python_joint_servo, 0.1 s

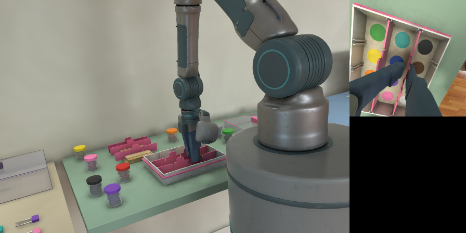R joints -3 42 130 0 9 -82, 423 19 34, -1 0 -100, -100 9 1, 10. Torso joints 207. Base. Camera -428 563 482, 84 -47 -28, -51 -85 -10
arm.servo_j([-0.048, 0.731, 2.264, -0.001, 0.157, -1.434])
arm.gripper.move(0.010)
torso.move(0.207)
base.move(0.000, 0.000, 0.000)

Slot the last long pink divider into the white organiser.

arm.servo_j([-0.050, 0.698, 2.278, -0.002, 0.177, -1.431])
